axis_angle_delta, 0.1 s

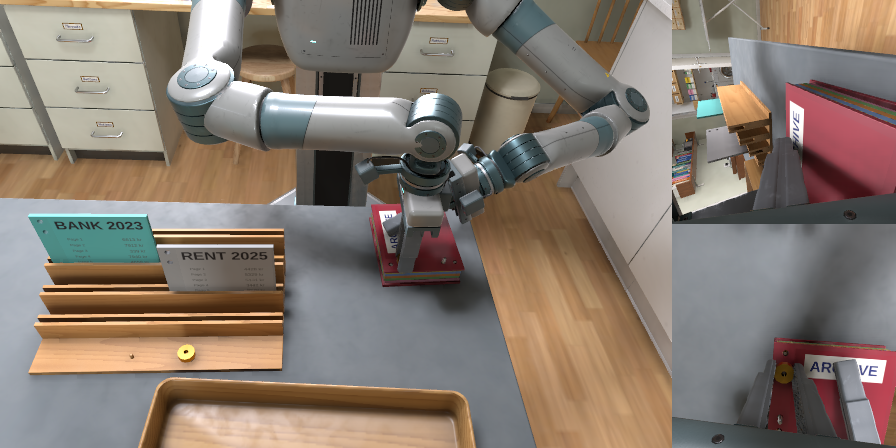R 613 101 856, 0 0 -100, -100 -1 0, 22. L 539 85 854, 29 -87 -41, -16 38 -91, 0. Base. Camera 1159 -49 1479, -71 4 -71, 1 100 5

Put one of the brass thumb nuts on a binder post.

right position: 0.0 -0.1 -0.1; rotation: 0.00 0.00 1.00 29.8; gripper: 3.4
left position: 0.0 0.1 -0.4; rotation: 0.77 0.62 0.15 0.8; gripper: 0.0
base: 0.0 0.0 0.0
